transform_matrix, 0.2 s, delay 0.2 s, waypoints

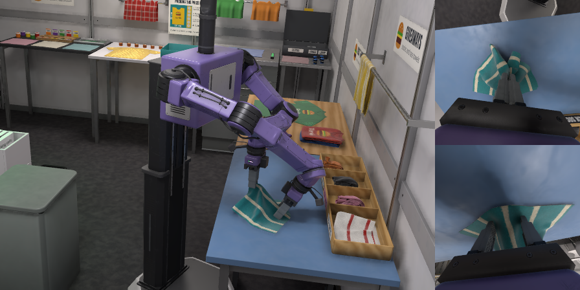R 448 -74 821, -45 -9 -89, 21 -98 0, 54. L 340 -99 911, 0 1 -100, -11 99 1, 4. Base. Camera 1006 -1599 1709, -45 81 -37, 86 50 6
right matrix: 0.870 0.205 -0.448 0.448 0.183 -0.979 -0.092 -0.074 -0.457 -0.002 -0.889 0.821; gripper: 0.054
left matrix: -0.994 -0.108 0.002 0.340 -0.108 0.994 0.008 -0.099 -0.003 0.007 -1.000 0.911; gripper: 0.004
base: 0.000 0.000 0.000

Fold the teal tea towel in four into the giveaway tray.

right matrix: 0.870 0.205 -0.447 0.447 0.184 -0.979 -0.092 -0.074 -0.457 -0.002 -0.890 0.819
left matrix: -0.995 -0.095 0.002 0.340 -0.095 0.995 0.003 -0.099 -0.002 0.003 -1.000 0.911; gripper: 0.005
base: 0.000 0.000 0.001
